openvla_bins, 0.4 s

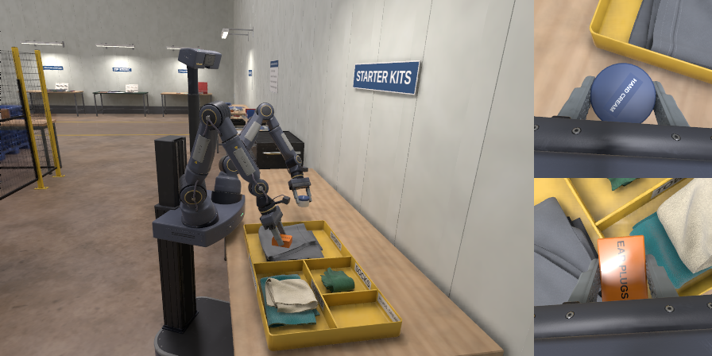R 59 237 1291, 41 90 14, -29 28 -91, 49. L 195 120 1758, 22 93 -30, -92 9 -38, 64. Base. Camera 1594, 2 -95 -30

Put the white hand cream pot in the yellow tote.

128 129 127 128 128 128 100 128 128 127 128 128 128 125 155 40 144
